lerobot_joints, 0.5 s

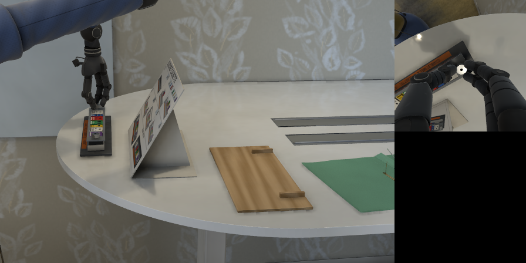R joints 104 -12 -101 93 -74 9 157, 588 351 1128, 5 5 -100, 78 62 7, 14, tips 0 -19 177, 15 17 177, -15 18 177. Torso joints 853. Base. Camera 26 -1664 1728, 41 85 -32, 90 -43 2
{"j1.pos": 103.6, "j2.pos": -11.7, "j3.pos": -100.7, "j4.pos": 92.9, "j5.pos": -73.8, "j6.pos": 9.0, "j7.pos": 156.8, "grip.pos": 9, "thumb_x.pos": 0.0, "thumb_y.pos": -19.2, "thumb_z.pos": 176.8, "index_x.pos": 15.2, "index_y.pos": 17.5, "index_z.pos": 177.4, "middle_x.pos": -15.2, "middle_y.pos": 17.5, "middle_z.pos": 177.4, "t1.pos": 852.6, "forward.pos": 0.0, "left.pos": 0.0, "turn_left.pos": 0.0}

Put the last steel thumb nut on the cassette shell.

{"j1.pos": 107.7, "j2.pos": -11.9, "j3.pos": -105.1, "j4.pos": 92.8, "j5.pos": -67.2, "j6.pos": 14.8, "j7.pos": 118.0, "grip.pos": 17, "thumb_x.pos": 0.0, "thumb_y.pos": -26.1, "thumb_z.pos": 175.9, "index_x.pos": 15.2, "index_y.pos": 22.9, "index_z.pos": 177.7, "middle_x.pos": -15.2, "middle_y.pos": 22.5, "middle_z.pos": 177.5, "t1.pos": 852.5, "forward.pos": 0.0, "left.pos": 0.1, "turn_left.pos": 0.0}
